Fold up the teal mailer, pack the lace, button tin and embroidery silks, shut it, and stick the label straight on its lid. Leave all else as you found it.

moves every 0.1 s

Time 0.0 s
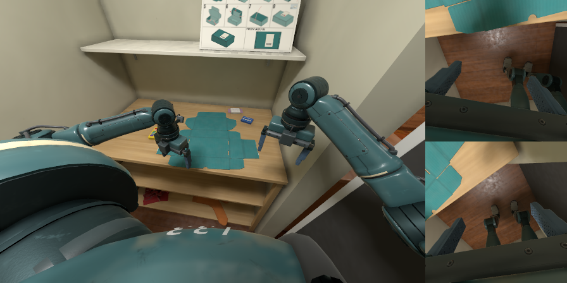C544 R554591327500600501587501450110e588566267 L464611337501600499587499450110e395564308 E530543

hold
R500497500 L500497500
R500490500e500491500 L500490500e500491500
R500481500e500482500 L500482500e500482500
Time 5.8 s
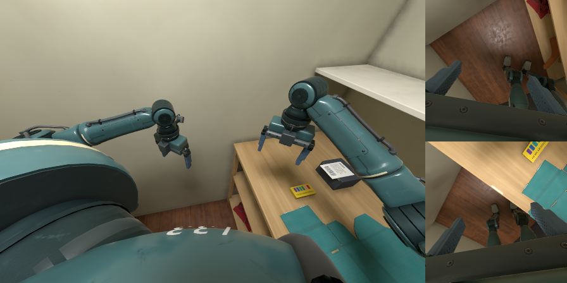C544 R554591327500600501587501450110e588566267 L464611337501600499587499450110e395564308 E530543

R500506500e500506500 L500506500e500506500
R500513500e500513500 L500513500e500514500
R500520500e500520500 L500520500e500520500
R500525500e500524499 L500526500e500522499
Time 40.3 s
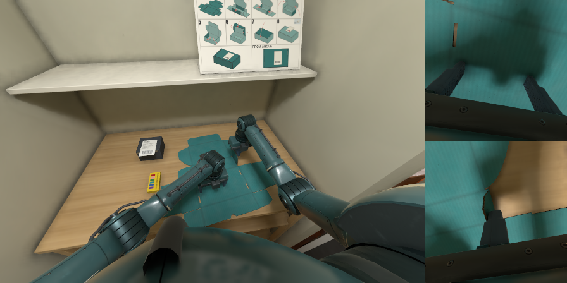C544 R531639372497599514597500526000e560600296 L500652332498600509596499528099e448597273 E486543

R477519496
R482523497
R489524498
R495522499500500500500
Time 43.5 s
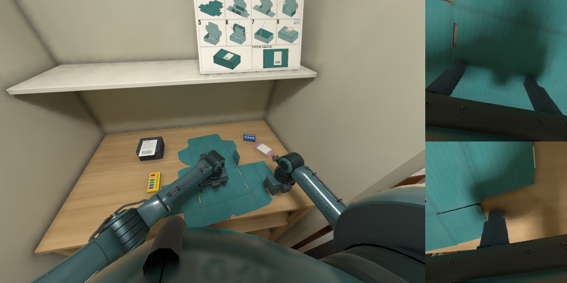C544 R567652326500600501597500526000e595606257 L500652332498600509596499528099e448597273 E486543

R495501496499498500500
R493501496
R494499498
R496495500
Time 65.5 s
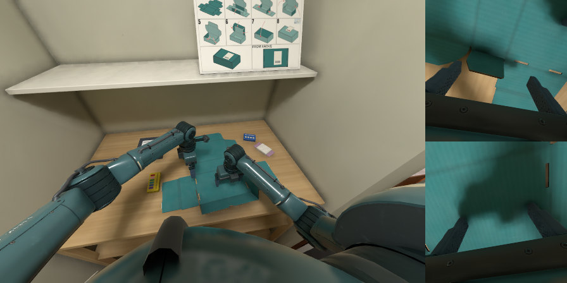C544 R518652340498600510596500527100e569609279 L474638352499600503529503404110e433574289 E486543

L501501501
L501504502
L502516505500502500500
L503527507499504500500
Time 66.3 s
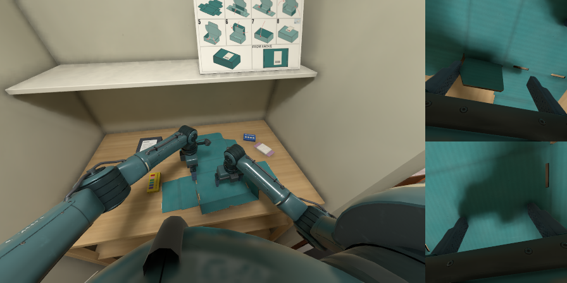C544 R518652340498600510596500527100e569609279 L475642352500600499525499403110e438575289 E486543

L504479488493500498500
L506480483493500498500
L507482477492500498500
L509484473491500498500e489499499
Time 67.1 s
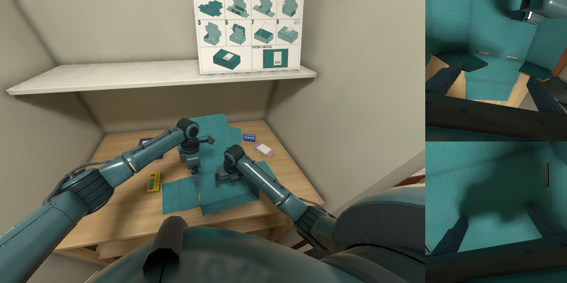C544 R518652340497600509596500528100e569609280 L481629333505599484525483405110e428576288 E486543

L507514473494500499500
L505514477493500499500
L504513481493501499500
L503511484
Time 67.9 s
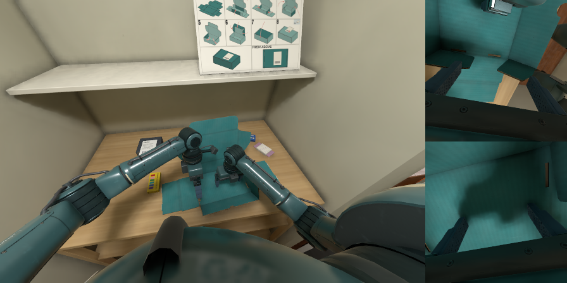C544 R518652340497600510596500528100e569609280 L484631323505598480524479405109e425581284 E486543

L499510497499499500500
L500513495501498500500
L498512499499498500500
L496509507495499499484
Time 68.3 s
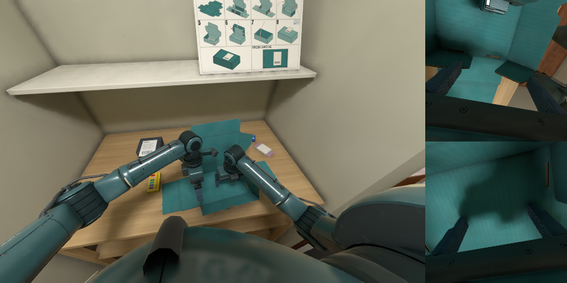C544 R518652340497599510596500528100e569609280 L484633322505598481525481405107e424582283 E486543

L495509512494499499500
L496509512495499499475
L496511512499499500500
L496512511502499501478
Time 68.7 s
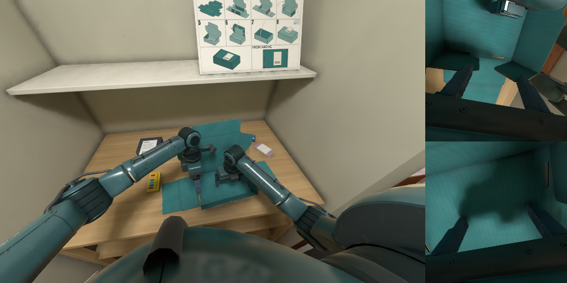C544 R518652340497599510596500528100e569609280 L483633326506597479525478406069e427581285 E486543

L496513512507500503500
L497513511511500504478
L497513509515500504500
L498512506517500505481
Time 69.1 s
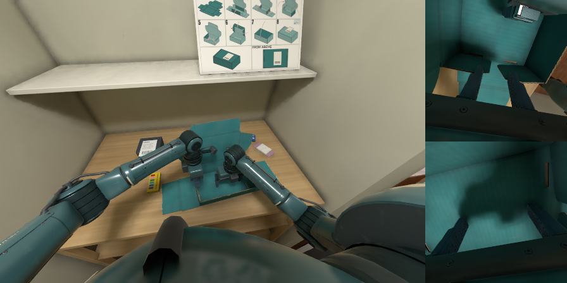C544 R518652340497600509596500528100e569609279 L482635330501600496526496404037e425581284 E486543

L499511505519500505500e487504494
L500510504518500505493
hold
L500509500500500500500
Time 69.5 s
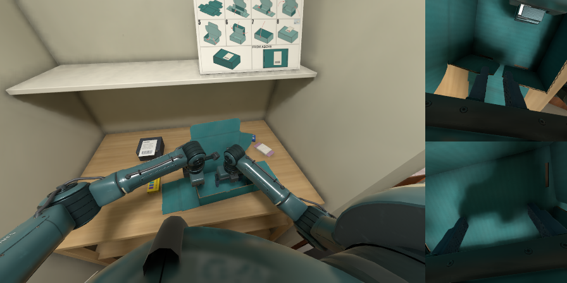C544 R518652340498600509596500528100e569609280 L482636331495599516526517405025e421582282 E486543

L500512499495500498500
R501509498499500500460 L500515499493500498500
R501493498499500500460 L499516499
R501473498499500500460
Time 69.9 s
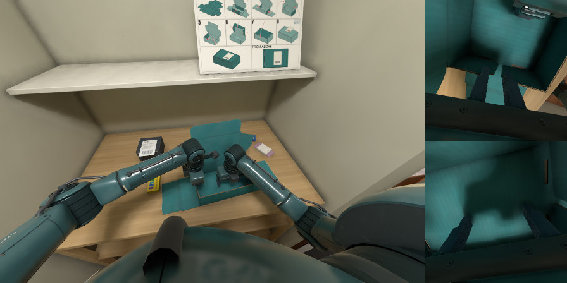C544 R518649339498600509596500528081e569609279 L482636331498599511526511404024e422582282 E486543

R501451501500500500460
R505445503500499500460e506488520
R521458509504499501462e531481517
R539476516509500503500e551479504
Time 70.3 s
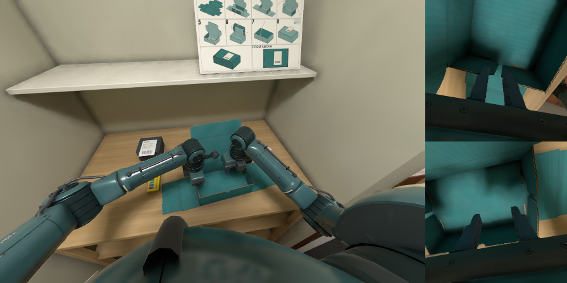C544 R522631340497599512596500529050e574604286 L483636331498599511526511404024e422582283 E486543

R551492520512500504500e556483486
R554502522513500505500
R551513521513500504500
R544523518511500503500
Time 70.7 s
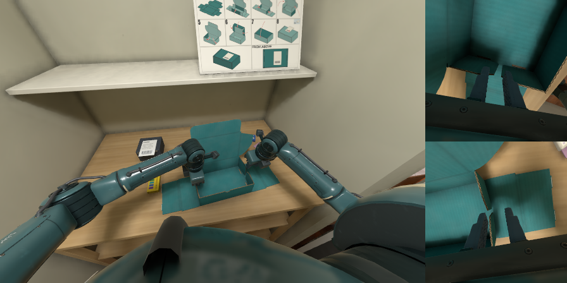C544 R546631349490594532596500529030e596598277 L482637331497599511526511404024e422582283 E486543

R527536511507500502500
R507543504
R490534498
R480518496
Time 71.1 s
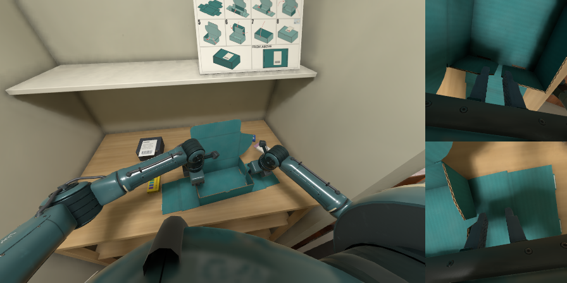C544 R548645350489593536596500529030e598600269 L482637331497599511526511404024e422582282 E486543

R479506496
R484502496
R498500500
R513498505499500500500
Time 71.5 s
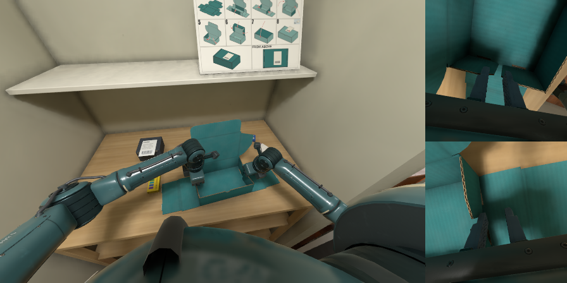C544 R544645349489593536596500529030e595602269 L482637331498599511526511404024e422582283 E486543

R527499509495500498500
R536500510491500497500
R542501511488500497500
R546501512487500497500
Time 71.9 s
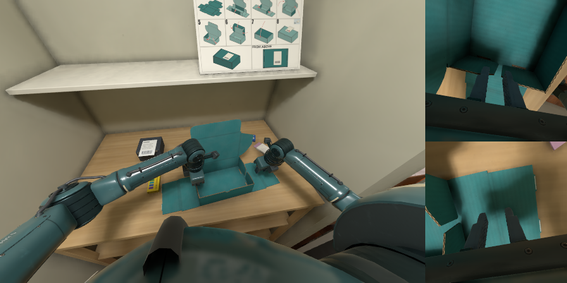C544 R560645352492597524596501529030e599597273 L482637331498599511526511404024e422582283 E486543

R547500512487500496500
R546500512488500496500
R545501512488500496500
R543503511488500496500
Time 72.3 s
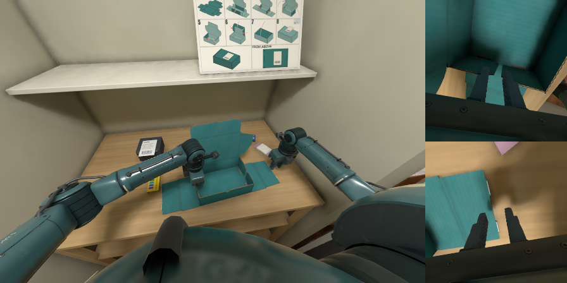C544 R580645357498600506596500528030e602591281 L482637331497599511526511404024e422582283 E486543

R528513507491500497500
R512524504
R502526502499500499500
R500520501
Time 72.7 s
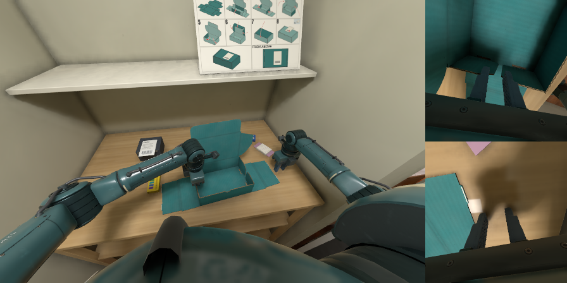C544 R585652358500600500596500528029e599590285 L482637331498599511526512404024e422582283 E486543

R499512501
L498515499
hold
hold
R494506497 L498516499
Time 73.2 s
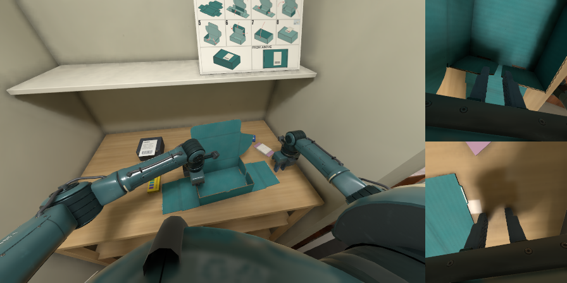C544 R586652359500600501596499528029e599591285 L483637332498599512526512404024e422582283 E486543

R490503493499501500500
R487502492
R489500495
R493496499501500502500
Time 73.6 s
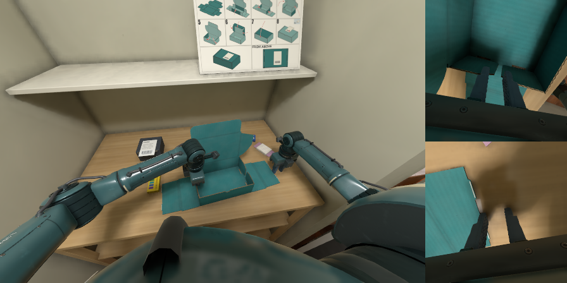C544 R582652356501600501596499527029e599591283 L482637331497599511526512404023e422582282 E486543

R494490500502500505500
R492485499501500510500 L497516499
R489483498500500516500
R484485497501501519500
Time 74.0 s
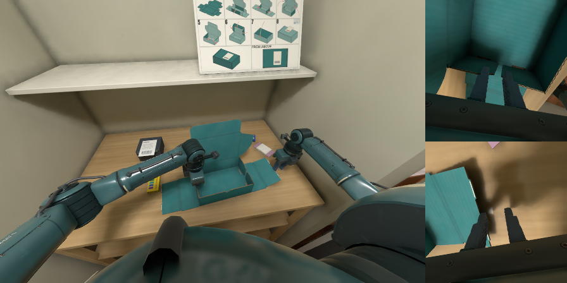C544 R580645355485599503596513526029e602590281 L482637331498599511526512404023e422582282 E486543

R479488496502501519500
R474492496502501519500
R468496496503502520509
R469494497504503519500
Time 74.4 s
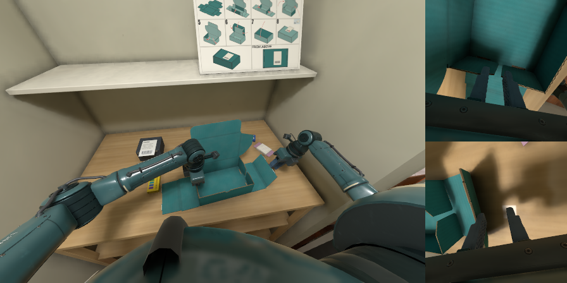C544 R570641353459591509589537525037e603593275 L483637331498599511526512404023e422582282 E486543

R474488499504504517514
R475487500503505517500
R473490500503505518514
R470494500504506519500 L497516499
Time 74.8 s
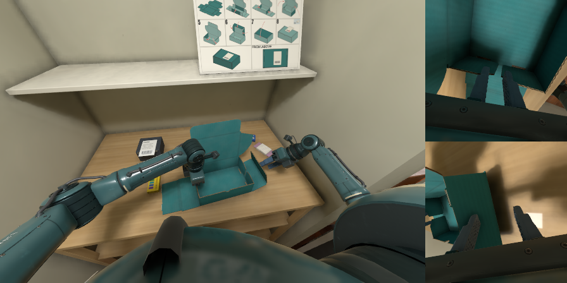C544 R560636352439577516579557522060e601597270 L482637331498599511526512404023e422582283 E486543

R468498500504507519505
R467501499504508516500
R467501499504508512500
R467498498505507504500
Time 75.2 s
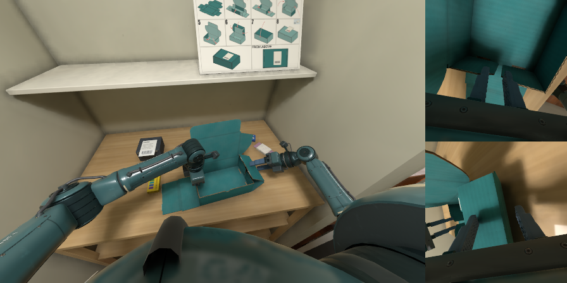C544 R547635351427562528568571519062e595605262 L482637331498599511526512404023e422582283 E486543

R471495498506505498500
R482496499504503497500
R493500500
hold
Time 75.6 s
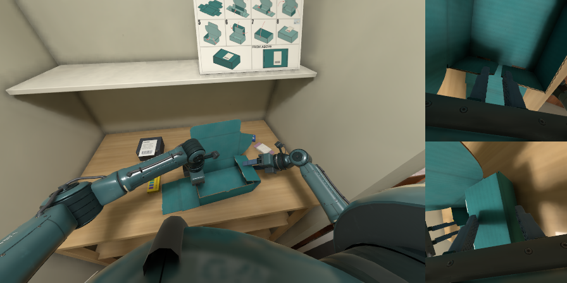C544 R540634350430563534570568520062e592607258 L483637331498599511526512404023e422582283 E486543

R500502502500500500500
R498502501500500499493
R488500499502500493500
R479499497505501486497
R481503497506501483500
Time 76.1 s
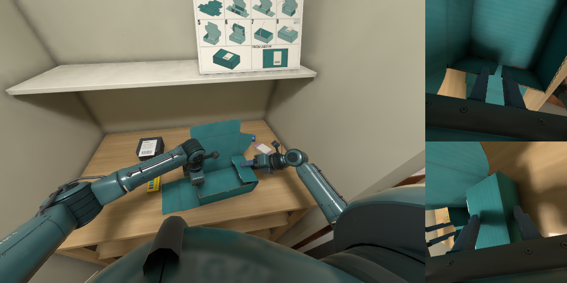C544 R536633349436568537577560522058e592607258 L482637331498599511526512404023e422582283 E486543

R489510499505500482496
R496515501505500482500
R500517502505500482494e493504501
R501519501505500483500
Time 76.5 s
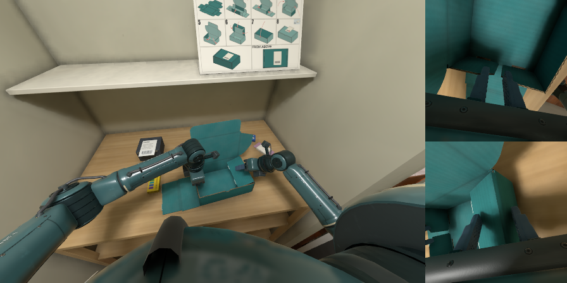C544 R533638349456579543590536525050e590608259 L483637331498599511526512404023e422582283 E486543

R501519501504500483492
R502517502504500483500
R502517502504500484490
R504516503503500486500
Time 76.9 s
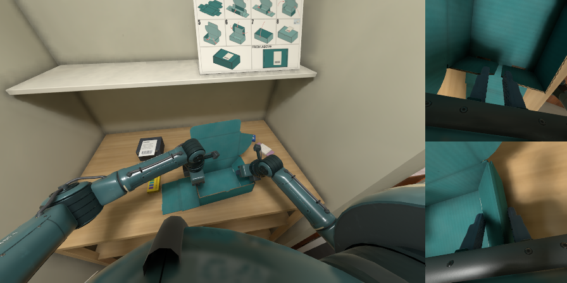C544 R534644349476584549596511527034e587609260 L483637331498599511526512404023e422582283 E486543

R503514502502500489483
R506508504502500493500
R506505503500500497490
R505504503499500500490
